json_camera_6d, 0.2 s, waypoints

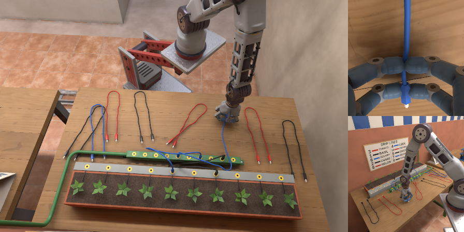R 261 13 1058, 0 48 88, -97 -23 12, 0, tips 19 -8 127, 18 6 127, -18 10 128, -18 -11 130. Base. Camera 939, 1 -49 -87
{"arm": {"position": [0.261, 0.013, 1.058], "rotation": [-0.259, 0.848, -0.462, -0.966, -0.229, 0.121], "gripper": 0.000, "thumb": [0.019, -0.008, 0.127], "index": [0.018, 0.006, 0.127], "middle": [-0.018, 0.010, 0.128], "ring": [-0.018, -0.011, 0.130]}, "base": [0.000, 0.000, 0.000]}

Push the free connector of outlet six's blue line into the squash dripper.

{"arm": {"position": [0.261, 0.007, 1.046], "rotation": [-0.259, 0.848, -0.462, -0.966, -0.229, 0.120], "gripper": 0.000, "thumb": [0.019, 0.007, 0.117], "index": [0.018, -0.017, 0.111], "middle": [-0.018, -0.017, 0.110], "ring": [-0.018, 0.019, 0.108]}, "base": [0.000, 0.000, 0.000]}
